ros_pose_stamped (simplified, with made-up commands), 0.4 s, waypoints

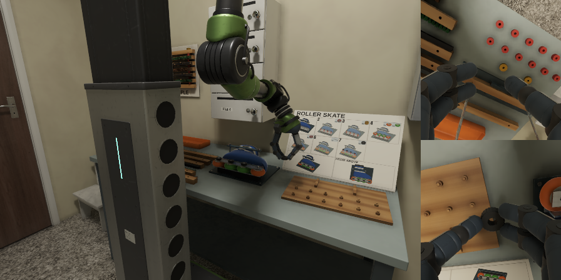R 307 -283 147, -1 0 -100, 5 100 0, 16, tips 0 -17 145, 12 16 147, -12 16 147. L 219 500 278, 0 0 -100, -40 92 0, 28, tips 0 23 146, 12 -22 146, -12 -22 146. Base. Camera -499 -523 426, 79 56 -26, 58 -82 -3
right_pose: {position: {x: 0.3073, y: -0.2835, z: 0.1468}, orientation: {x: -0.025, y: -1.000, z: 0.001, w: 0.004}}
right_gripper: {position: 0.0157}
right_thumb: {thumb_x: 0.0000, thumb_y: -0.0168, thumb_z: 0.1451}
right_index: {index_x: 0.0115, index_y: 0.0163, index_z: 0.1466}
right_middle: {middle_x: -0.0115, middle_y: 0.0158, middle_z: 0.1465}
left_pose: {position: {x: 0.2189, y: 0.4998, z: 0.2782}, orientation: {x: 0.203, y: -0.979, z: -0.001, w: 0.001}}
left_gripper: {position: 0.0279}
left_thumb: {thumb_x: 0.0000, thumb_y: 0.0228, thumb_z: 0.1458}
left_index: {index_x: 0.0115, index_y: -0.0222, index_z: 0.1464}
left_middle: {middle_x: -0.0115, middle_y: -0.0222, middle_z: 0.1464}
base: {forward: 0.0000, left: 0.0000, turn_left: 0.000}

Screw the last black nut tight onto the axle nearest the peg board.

right_pose: {position: {x: 0.3196, y: -0.2401, z: 0.1463}, orientation: {x: 0.345, y: -0.939, z: -0.002, w: 0.002}}
right_gripper: {position: 0.0008}
right_thumb: {thumb_x: 0.0000, thumb_y: -0.0088, thumb_z: 0.1423}
right_index: {index_x: 0.0115, index_y: 0.0100, index_z: 0.1448}
right_middle: {middle_x: -0.0115, middle_y: 0.0103, middle_z: 0.1444}
left_pose: {position: {x: 0.2189, y: 0.4996, z: 0.2783}, orientation: {x: 0.203, y: -0.979, z: -0.001, w: 0.001}}
left_gripper: {position: 0.0282}
left_thumb: {thumb_x: 0.0000, thumb_y: 0.0227, thumb_z: 0.1458}
left_index: {index_x: 0.0115, index_y: -0.0227, index_z: 0.1467}
left_middle: {middle_x: -0.0115, middle_y: -0.0221, middle_z: 0.1464}
base: {forward: 0.0001, left: 0.0000, turn_left: 0.000}
